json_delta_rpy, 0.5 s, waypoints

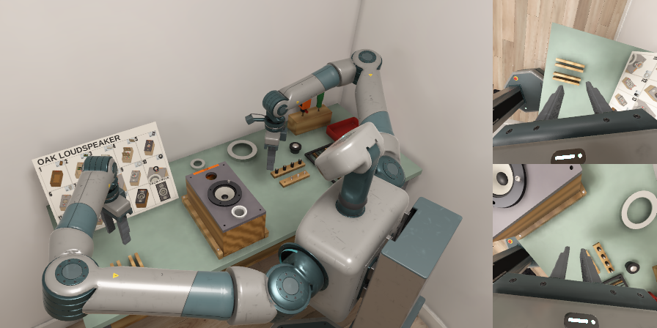R 468 -267 950, 0 1 -100, 50 -87 0, 27. L 600 304 987, 0 0 -100, 100 5 0, 56. Base. Camera -169 681 1990, 46 -58 -68, -77 -64 2

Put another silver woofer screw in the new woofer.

{"right": {"position": {"x": -33.8, "y": -106.4, "z": -87.1}, "rotation": {"roll": -0.1, "pitch": 0.3, "yaw": 9.6}, "grip": 0.23}, "left": {"position": {"x": -0.5, "y": -0.8, "z": 0.5}, "rotation": {"roll": 0.1, "pitch": 0.0, "yaw": 0.0}}, "base": {"forward": 0.0, "left": 0.2, "turn_left": 0.0}}
